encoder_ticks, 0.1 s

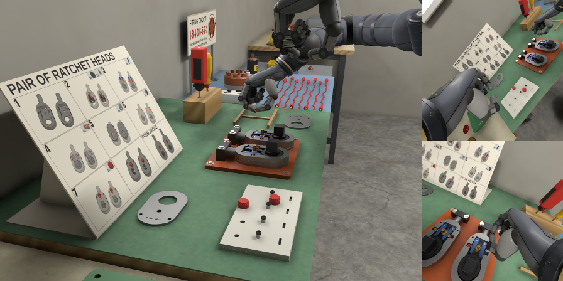R joints 67 76 -74 130 44 -61 89, 498 -262 88, 17 31 -94, 95 -32 7, 0, tips 18 36 106, 19 55 108, 6 44 66, -10 42 59, -22 41 54. L joints 85 44 -45 107 86 -96 19, 502 160 303, -1 0 -100, -76 65 0, 5, tips 18 -33 106, 18 -62 108, 7 -44 74, -10 -40 66, -22 -39 59. Torso joints 681. Base. Camera 681 778 422, -6 -93 -37, -100 6 0
2814,2912,1204,3531,2553,1349,3058,0,18,36,106,19,55,108,6,44,66,-10,42,59,-22,41,54,3018,2548,1532,3264,3025,956,2260,5,18,-33,106,18,-62,108,7,-44,74,-10,-40,66,-22,-39,59,681,0,0,2048

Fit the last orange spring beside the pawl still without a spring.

2780,2925,1193,3573,2516,1330,3118,0,19,40,104,20,51,106,6,45,65,-10,42,58,-21,41,52,3018,2547,1531,3263,3024,956,2259,5,18,-32,107,18,-62,108,7,-44,74,-10,-40,66,-22,-39,59,681,0,0,2048
